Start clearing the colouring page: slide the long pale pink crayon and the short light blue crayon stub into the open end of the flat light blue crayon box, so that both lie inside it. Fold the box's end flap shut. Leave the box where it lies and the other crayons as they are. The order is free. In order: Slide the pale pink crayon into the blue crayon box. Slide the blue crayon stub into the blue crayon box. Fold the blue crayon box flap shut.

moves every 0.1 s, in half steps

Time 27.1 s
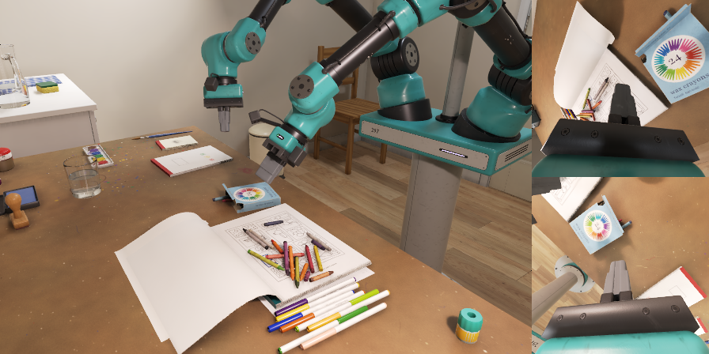C525 R475581493503595469400501495000 L499595456441575471539558571000

R465534437523476508500 L544500479478528496500
R463536437523474510500 L544502477478528496500
R464536439523474510500 L542502478479528496500
R468532445521478508500 L540500482479524496500
R473528451519480508500 L537500484481522496500
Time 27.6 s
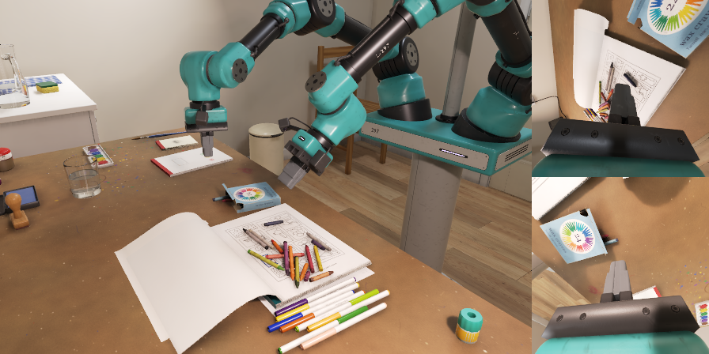C525 R466589477500600491404497472000 L511595450436571472556569546000

R476534458515482509500 L531500487484520498500
R483550468513488505500 L527502485486516497500
R488562481508492503500 L519500492490512499500
R497570490 L512502495494506499500
R500564498
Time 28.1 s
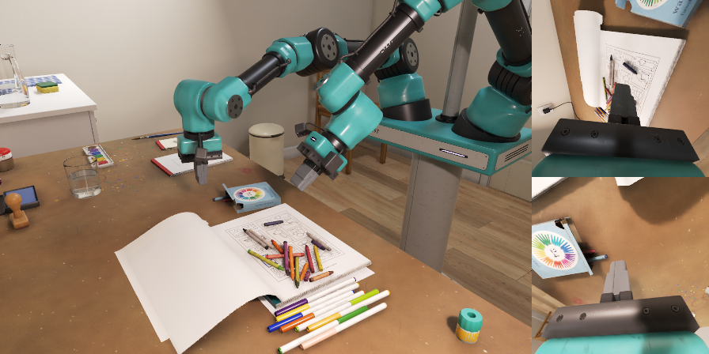C525 R462605471497600499407497463000 L516595447433570473562572532000

R500554500
R500540500
R500518500
hold
R500500500
hold
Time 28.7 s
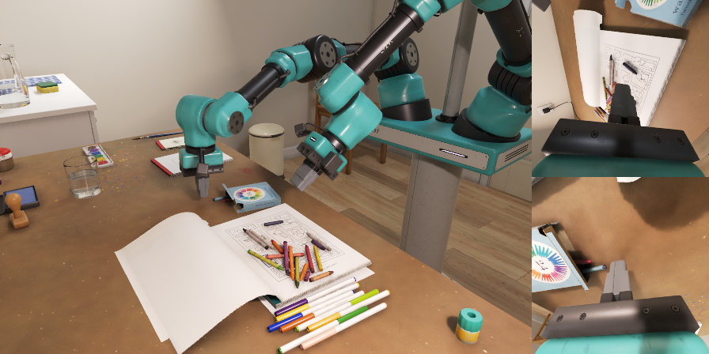C525 R462612471497600499407497464000 L516596447434570473562572532000

R500504500
R502516498
R504524498
R504522498
R502516498
